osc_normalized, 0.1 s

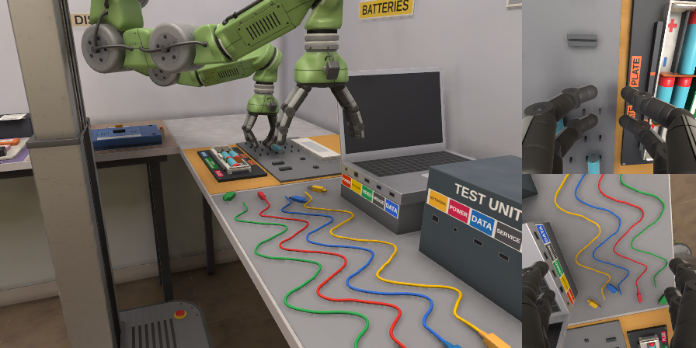R 392 -469 185, 0 0 -100, -98 19 0, 126, tips 18 -74 147, 18 74 147, -18 74 147, -18 -74 147. L 427 -1 53, -8 -1 -100, -100 -2 8, 24, tips 18 20 146, 18 -20 147, -18 -20 146, -18 20 146. Base. Camera 70 -1122 356, 29 90 -33, 95 -31 -1

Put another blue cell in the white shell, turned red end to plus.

[0.000, 0.000, 0.000, 0.000, 0.000, 0.000, -1.00, 0.000, 0.000, 0.000, 0.000, 0.000, 0.000, 0.000, 0.000, 0.000, 0.000, 0.000, 0.000, 0.122, 0.091, -0.016, 0.003, -0.033, 0.006, 0.61, 0.000, 0.000, 0.000, 0.000, 0.000, 0.000, 0.000, 0.000, 0.000, 0.000, 0.000, 0.000, 0.000, 0.000, 0.000]
